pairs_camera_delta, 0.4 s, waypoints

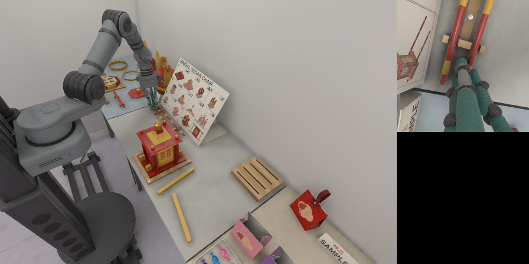R -263 -147 1187, 6 82 57, 8 57 -82, 17. Base. Camera 1505, 5 -72 -70

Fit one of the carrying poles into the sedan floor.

position x=-12 y=-80 z=-68 grip=-4
